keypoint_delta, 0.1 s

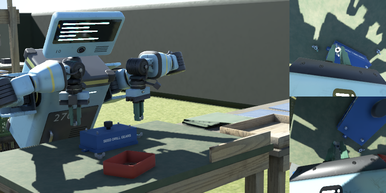R -282 375 1822, -1 100 1, 100 1 -3, 16. L -33 375 1893, 1 100 0, -55 0 -84, 16. Base. Camera 490, 0 15 99, 100 2 0

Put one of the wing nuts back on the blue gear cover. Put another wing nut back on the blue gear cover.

R512500520518500493484500509 L479501504505501515493500486 B500500500
